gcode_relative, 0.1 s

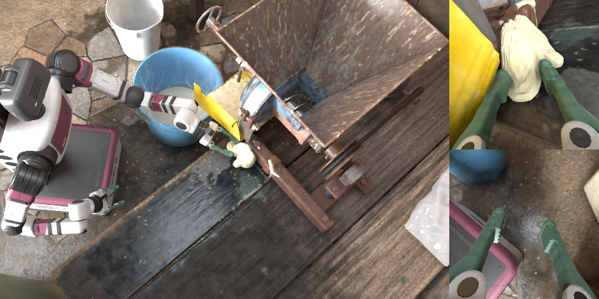R 281 -158 376, 49 48 -73, 43 -86 -27, 51. L 717 20 601, 92 -33 -23, -34 -94 0, 42. Camera 593 -555 2141, 6 34 -94, 99 8 9

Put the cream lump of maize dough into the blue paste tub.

T1 G91 G1 X-0.1 Y-0.1 Z0.0
T2 G91 G1 X-0.1 Y-0.2 Z0.0 A0.0 B0.0 C0.0 S8.7
